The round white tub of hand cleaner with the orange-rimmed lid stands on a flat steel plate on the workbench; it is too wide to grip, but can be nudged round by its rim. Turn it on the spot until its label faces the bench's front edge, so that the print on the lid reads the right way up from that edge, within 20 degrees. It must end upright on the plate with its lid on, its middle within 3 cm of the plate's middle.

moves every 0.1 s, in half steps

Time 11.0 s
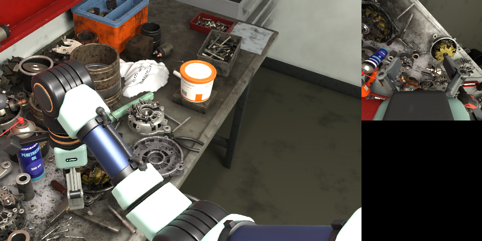C542 R460661378497600501525502403096e513628327

hold
R500500500501472504500
R499500499500428511500
R500500500501400516500
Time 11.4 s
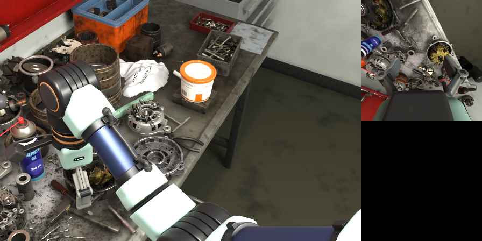C542 R460661377492600500555504416096e515629327

R499500501506392517500
R497500500510390518500
R499500499511392520500
R500500500515392521500
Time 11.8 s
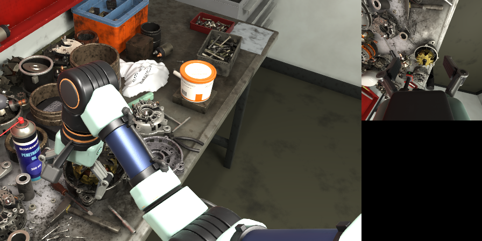C542 R459661377480598496596519481096e518631327

R499500499520394523500
R497500500523394523500
R499500501525396523500
R500500500528396526500
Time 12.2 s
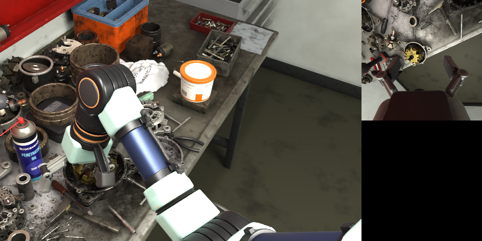C542 R459660377468594492577531556096e522633326

R499500499532394527500
R508500509527418524500
R525502526518450518500
R544506541510470516500
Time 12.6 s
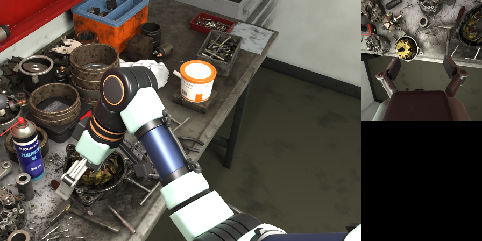C542 R462661381458590489534527590096e527634327

R552510550510474516500
R558510555511472517500
R558514555511472517500
R558516555511472517500
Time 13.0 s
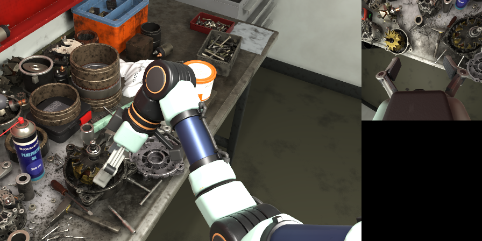C542 R474663392449585486511522597096e533634332

R556518554513474518500
R561520555514474520500
R559520557515474518500
R559522557515474518500
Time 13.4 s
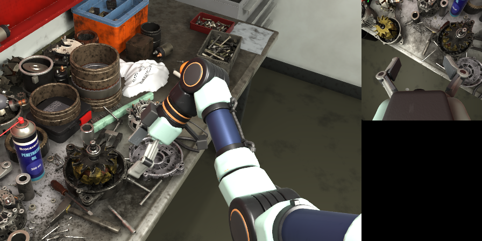C542 R486667403441579483489513599096e540631339

R559522557515474518500
R555520550514478517500
R542516540514482514500
R527512527511490509500
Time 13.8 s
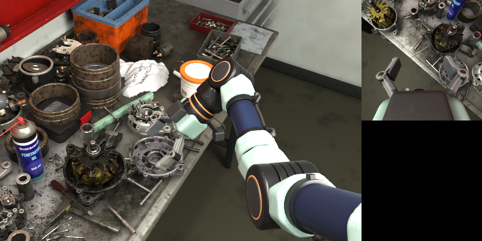C542 R497672413434573481473501596096e546624348

R513506513506496503500
hold
hold
hold
